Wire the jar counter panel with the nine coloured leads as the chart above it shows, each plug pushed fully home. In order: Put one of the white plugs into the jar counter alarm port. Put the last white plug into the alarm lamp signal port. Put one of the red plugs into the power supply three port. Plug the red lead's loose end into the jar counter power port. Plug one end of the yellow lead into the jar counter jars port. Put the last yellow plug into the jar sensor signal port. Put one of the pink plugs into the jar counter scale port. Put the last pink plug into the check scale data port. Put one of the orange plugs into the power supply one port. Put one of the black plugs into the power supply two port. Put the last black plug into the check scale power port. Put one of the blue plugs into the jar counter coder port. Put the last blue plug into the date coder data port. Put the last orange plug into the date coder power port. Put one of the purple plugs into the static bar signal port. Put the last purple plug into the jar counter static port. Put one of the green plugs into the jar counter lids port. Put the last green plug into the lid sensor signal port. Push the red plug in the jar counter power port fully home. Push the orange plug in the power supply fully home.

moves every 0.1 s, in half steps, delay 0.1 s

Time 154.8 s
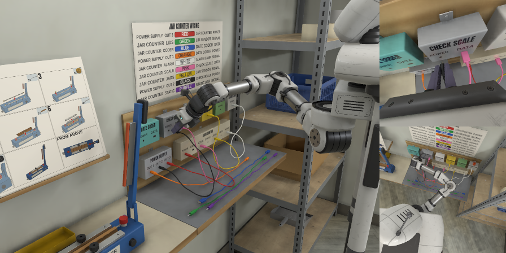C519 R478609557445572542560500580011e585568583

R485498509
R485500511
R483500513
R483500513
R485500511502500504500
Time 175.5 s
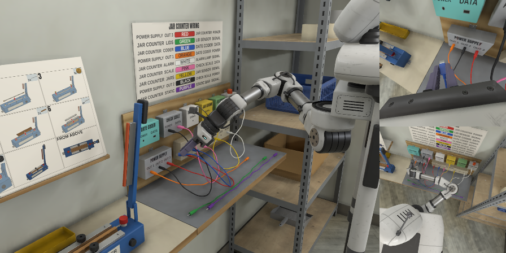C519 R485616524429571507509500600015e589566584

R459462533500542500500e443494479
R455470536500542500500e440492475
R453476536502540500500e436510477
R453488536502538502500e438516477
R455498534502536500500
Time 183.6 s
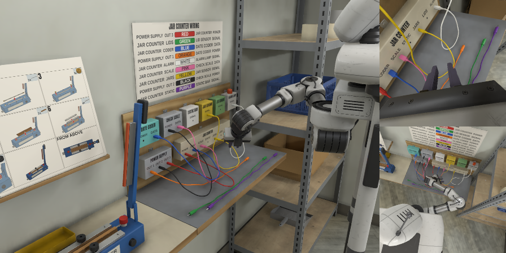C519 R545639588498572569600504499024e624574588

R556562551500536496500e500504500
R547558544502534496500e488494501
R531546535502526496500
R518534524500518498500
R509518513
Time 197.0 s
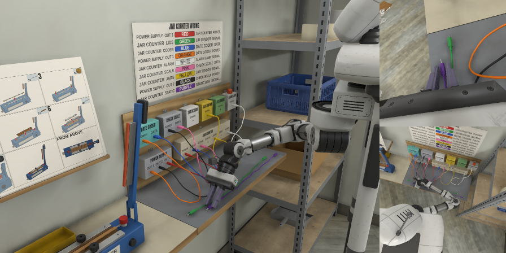C519 R513664505458571443420500560012e613621588

hold
hold
R504488506500506500500
R507472513502514500500
R512454525502524500500
R513442535502530500500
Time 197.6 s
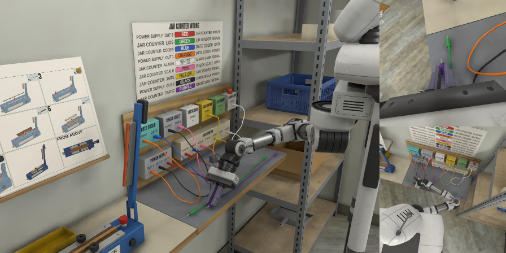C519 R513662507455571446423500563010e615619588

R512434547500536500500
R512430555500538498500
R509432563498538498500
R504436569500538498500
R500442574500538500500
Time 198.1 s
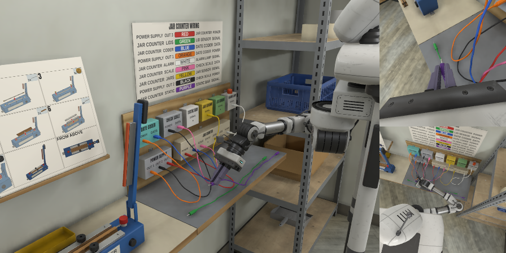C519 R517644521440572464448500586010e630609588

R500446574500538500500
R500448576500538500500
R498448578500540500500
R498448578500540500500
R498448578500538500500
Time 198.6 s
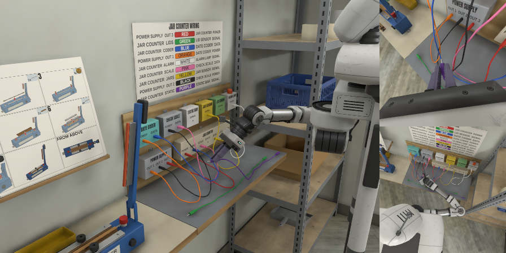C519 R517630540432572486480501598010e638601587

R500450578502538500500
R500450578502540500500
R498450574500540500500
R496452574500538500500
R492456576502538500500
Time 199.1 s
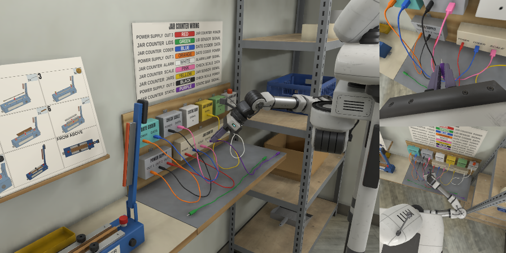C519 R517617560431572510514501599010e640591587

R488460577502538500500
R480468577500540500500
R472476576500540500500
R462488569502536498500
R459498561502532498500
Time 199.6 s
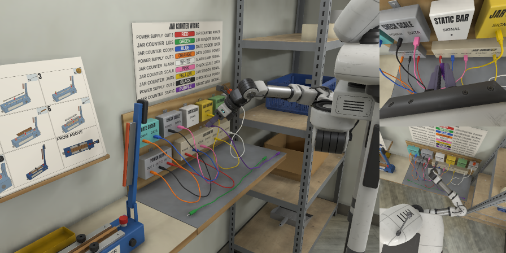C519 R512608579438572532547501588010e631582588

R464504543500526500500
R476506528500518500500
R487506513
R496502504
hold
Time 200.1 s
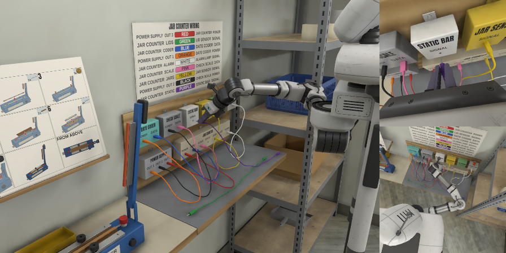C519 R506609588445572542560500580010e623580589

hold
hold
R492502505
R483502513500502500500
R481502514
R485500513
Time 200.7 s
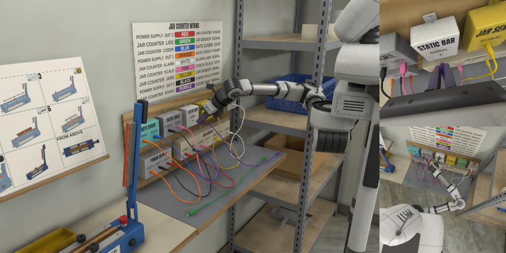C519 R503609589445572542561500579010e621580590

R487498511
R485498509
R485502511
R485502511
R485500511
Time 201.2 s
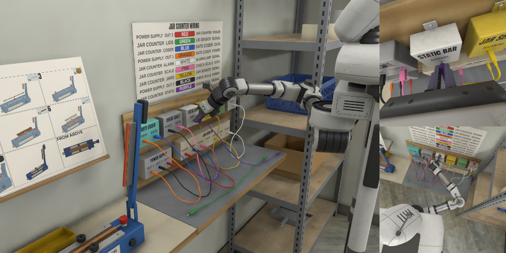C519 R501609591445572542561500579010e619580590

R483502513
hold
hold
R496500504
R500500500
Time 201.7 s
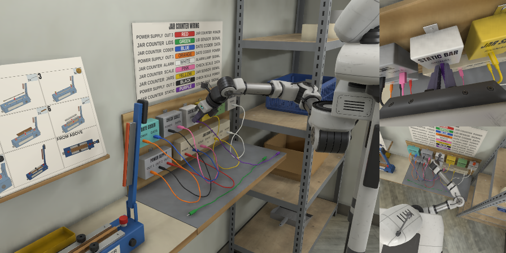C519 R499609592446573542561500579010e618580590

hold
hold
R500500500500500502510
hold
hold
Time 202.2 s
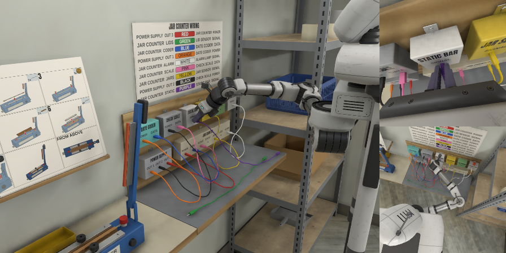C519 R499609592445572542561500579010e618580590

hold
hold
hold
R502498498
R511484493
R525468486500504498500
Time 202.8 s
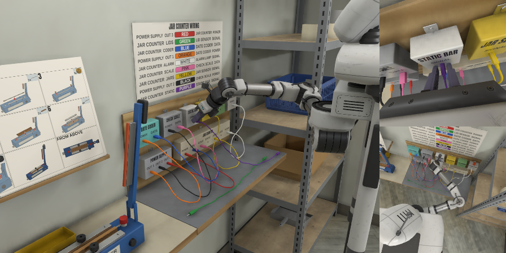C519 R500609592445572542561500579020e619580590

R551462488502514498500
R575468494502526498500
R588486507502536498500
R591504517502540498500
R590518525502540498500
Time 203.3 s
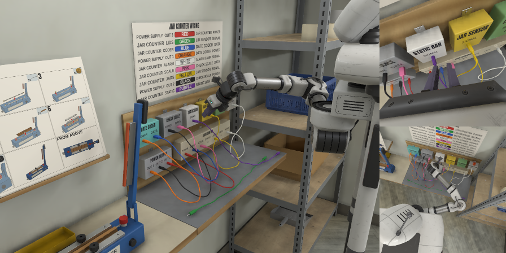C519 R514602590453571551573499569020e626574587

R592526530500540498500
R590530531500542498500
R588534531500542498500
R586538529502542498500
R586544531502542498500
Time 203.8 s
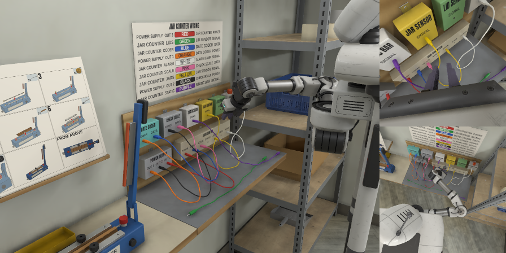C519 R539609598477571566593498535020e640573584

R584548531500542500500
R584552531500540500500
R584556529500540498500e531496486
R584558529500540498500e528478482
R584560529500542500500e523492486
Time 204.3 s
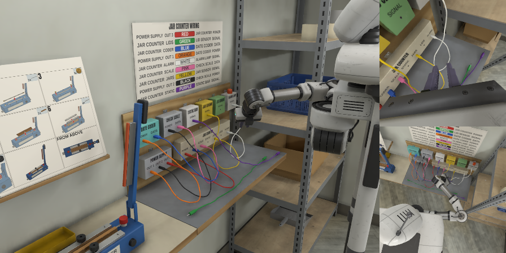C519 R558621605499571571600498504020e647575581

R584562529500542502500e527516490
R584566527500540502500e523506488
R584566527502540500500e521492488
R584566527502542500500
R580568527500540502500
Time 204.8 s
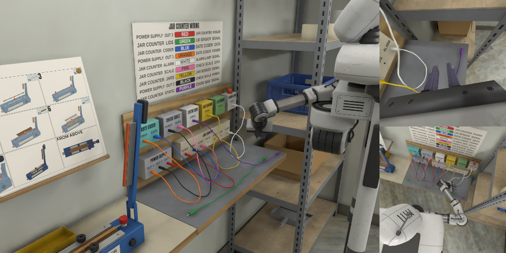C519 R582639612526570566594499465020e655575578

R572570528500538502500
R560566527500534502500e504524502
R542554521500526500500e492500505
R527538516500518500500e485498507
R511520509500510500500e492502505
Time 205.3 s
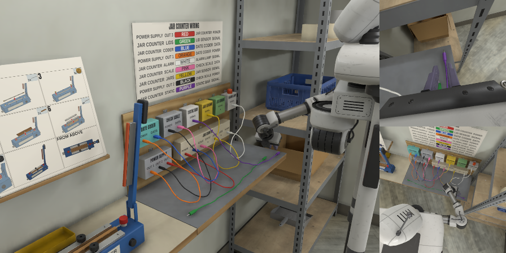C519 R597655619543571556580500440020e656580578

R504508502
hold
hold
hold
hold
R507504511
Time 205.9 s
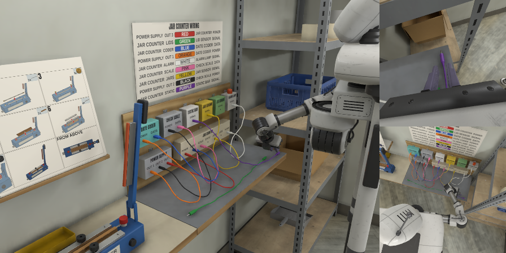C519 R598656619544571555578500437020e656580578

R516508523
R525514534
R529518534
R524522528
R514522519
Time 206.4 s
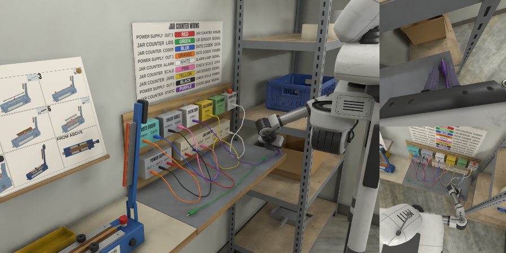C519 R604660626544571555578500437020e658581577

R507522511
R504518504
R500510502
R500504500
hold
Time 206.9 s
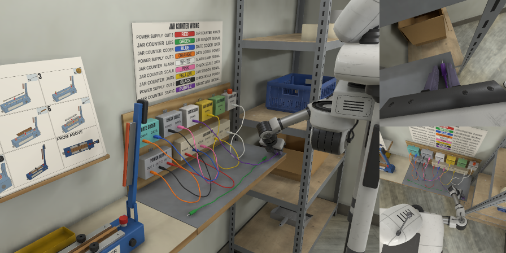C519 R605664628544571555578500437020e659584577

R500500500500500500480
hold
hold
hold
hold
hold
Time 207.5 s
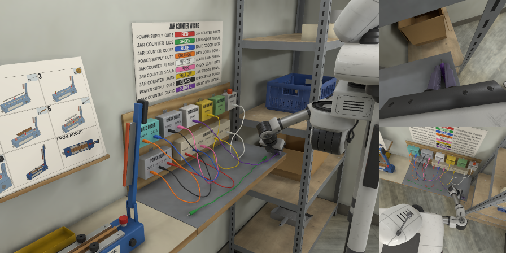C519 R605664628544571555578500437011e659584577

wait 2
R495482494500494500500
R485462487502486500500
R468438479502476500500
R450428476504470500500
R436428475504464502500
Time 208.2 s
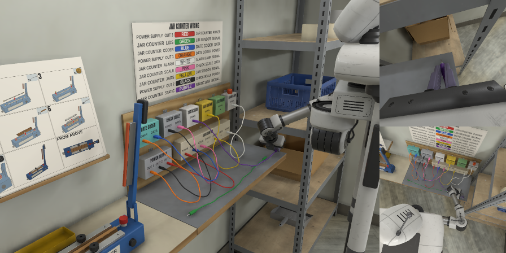C519 R602657626539570559583501445011e660579575

R428440474504462504500
R424454474502460506500
R422466474501460508500
R424476476499460508500e498484496
R424482476499460508500
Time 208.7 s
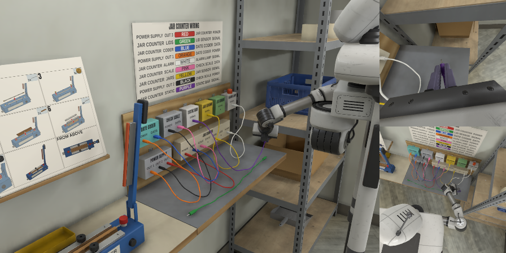C519 R582642618512570571597506478011e659569573

R424486476499460508500
R426492474499462510500
R428494476497462510500
R428496478497460508500e500504502
R427498480497460508500
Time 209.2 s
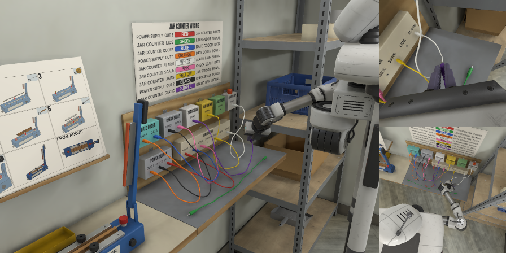C519 R564639613485570570599512509011e659570573

R429500480497460508500
R431500482495460508500
R431502484495460508500e493508507
R431504488495460508500e489506509
R432506495495462508500e487504511
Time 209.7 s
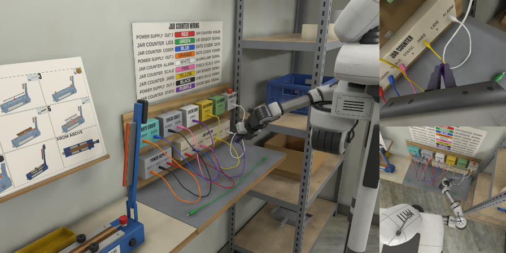C519 R544639608456570556587519545011e657573576

R436508501493462507500
R435512507494460505500
R441516513494462504500
R446514518496466504500
R461512517496474504500
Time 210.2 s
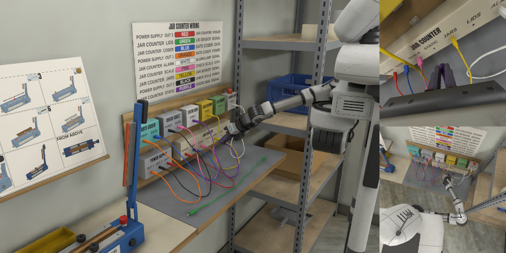C519 R530642609439570536569525568011e651572579

R475508514498484504500
R487504509498492502500
hold
hold
hold
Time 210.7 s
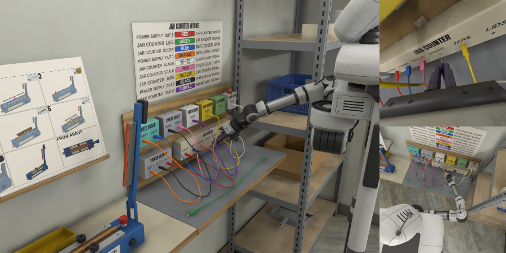C519 R523644612433570526558528576011e645570581

R494500505500498500500
R485502511
R481502513502498500500
R485502511
R487500511
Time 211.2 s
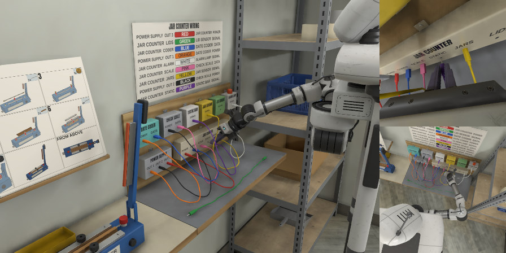C519 R521644614433569525557527577011e643571582

R487500509
R487500509
R485500511
R485500511
R485500511
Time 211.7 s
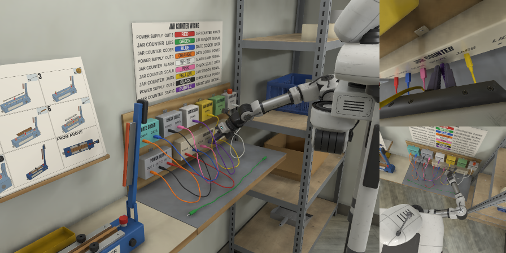C519 R518644616433570525557527577011e640571583

R485500511
R489500507
R498500502
R500500500
R502500498
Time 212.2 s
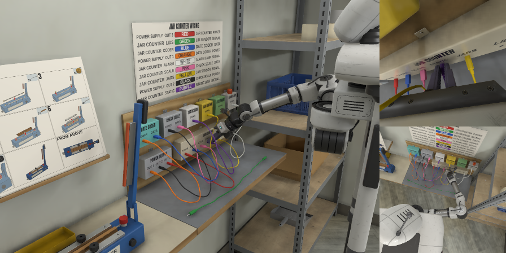C519 R517644616433570525557527577011e639571583

hold
hold
R500500498500500500510
hold
hold
hold
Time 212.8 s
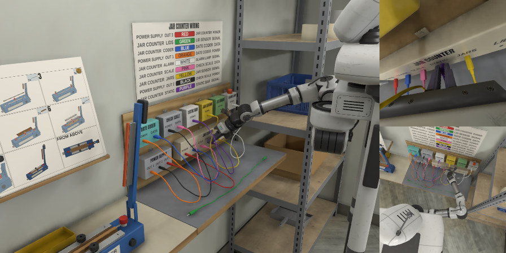C519 R517644616433569526557527577016e640572583

R504496500
R514486497
R529472492500504500500
R547464488500514500500e548482476
R561464485502524498500e562508475
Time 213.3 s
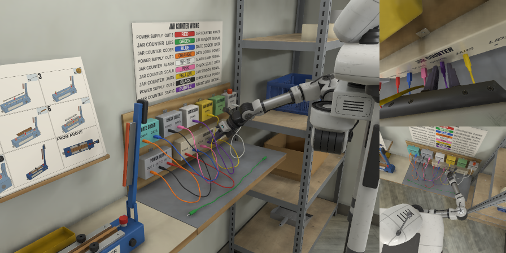C519 R520642615433569526558527577021e643570582

R565476485504532496500e558522479
R559486487506538495500
R553494488506540495500
R551500488504540494500
R553504490505540492500
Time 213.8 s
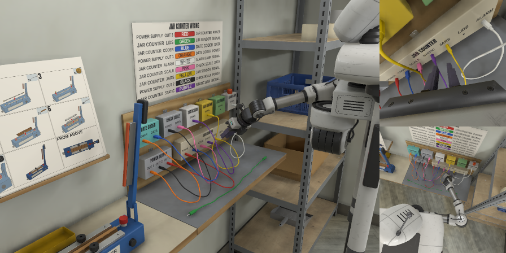C519 R537636611447570548580522556021e656573576

R551506490505540492500e494490502
R551508488503540492500
R551512486503540490500
R553514486503538490500
R555516486503538490500
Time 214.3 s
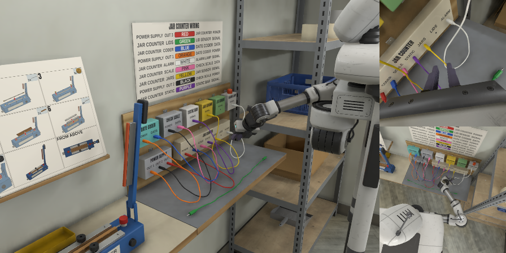C519 R549637609469570564594516528021e654571577

R557520485501540492500
R555524484501540492500e473498512
R555528486499540492500
R555530490499540490500
R553532492499540490500
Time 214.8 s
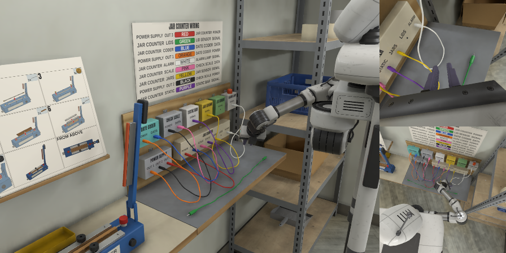C519 R564643605499571570599509491021e648572580

R549534494499540492500
R542536497499540492500
R538536499499540492500
R532534503498538494500e465512515
R526530504498534496500e463494511
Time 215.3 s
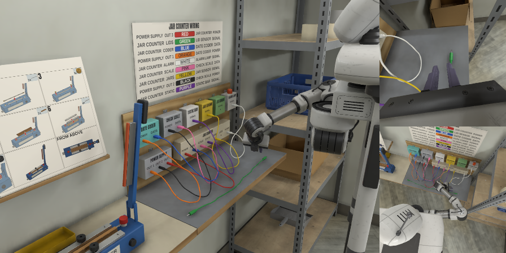C519 R575651604526571566592503461021e642578584

R518522505498526496500e471492508
R510514503498518496500e481504507
R504508502
hold
hold
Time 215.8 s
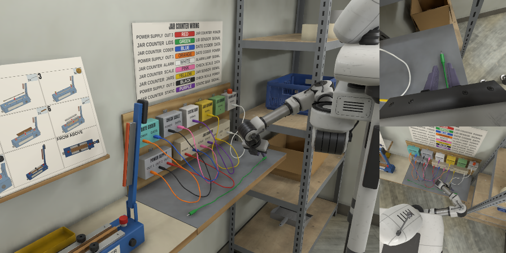C519 R579656605541571558582500443021e636578586

hold
R513506517
R523514532500502500500
R529522540
R525528536500502502500
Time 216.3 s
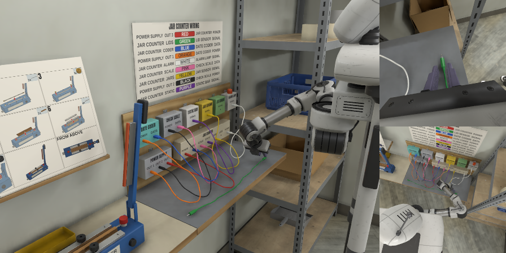C519 R583659610541571558582500442021e639578585

R518530526
R509524513
R502514504
R500506500
hold
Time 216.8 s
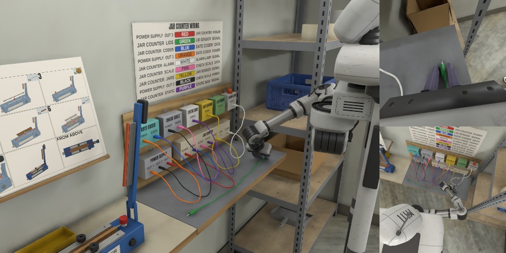C519 R585664613541571557581500442021e641581585

R500500500500500500479
hold
hold
hold
hold
hold
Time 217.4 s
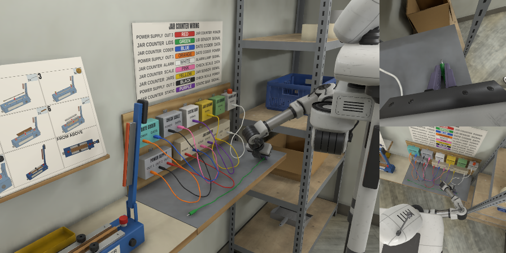C519 R585664613541571557581500442010e641581585

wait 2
R495484494500492498500
R487466487498484498500
R479444482496476496500
R473432482495470494500
R465426485495464492500
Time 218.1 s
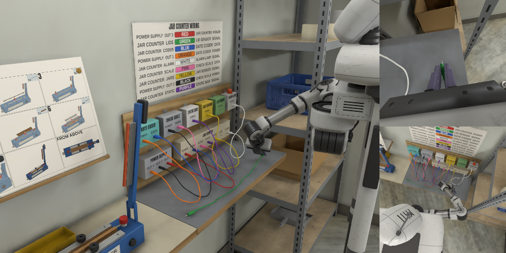C519 R582656611535571561588497452010e642576584

R461428491495462492500
R454432502495460492500e511474487
R447438510497460492500e512494495
R442444519497460492500e510518503
R438448525497460490500e502512504
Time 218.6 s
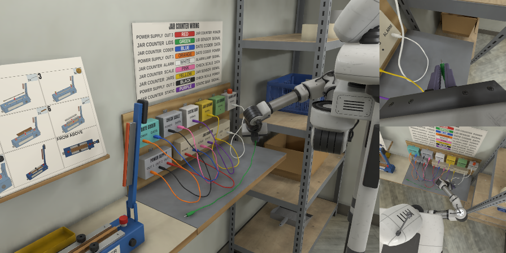C519 R570638610519572567598488485010e644566580

R435454529497462492500
R435458533499460492500e492502503
R437468537499460492500e493524509
R439480539499460490500e491524511
R444496542499460490500e489510507
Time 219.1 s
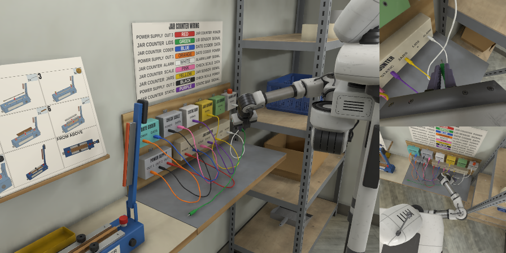C519 R554628619501573569596480519010e643569581

R452508542499460490500e492508505
R462526545499462490500
R470544546501462488500
R478564544501462486500
R485572541503464484500
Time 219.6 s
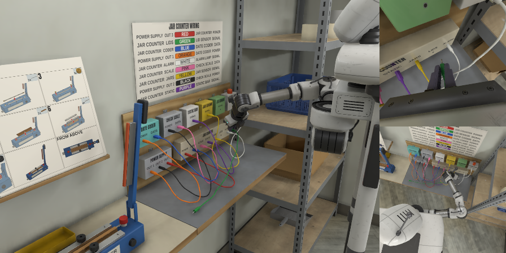C519 R544634630486574566581470550010e641573583

R489558531507466489500
R492536519512466495500
R495518508512468501500
R498508500512470505500
R498500500509476507500
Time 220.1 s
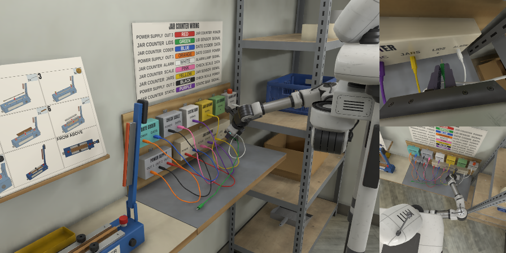C519 R541644636472570566561460568010e643579584

R500500500508482505500
hold
hold
hold
R490498505500498502500e490496503
R481498513
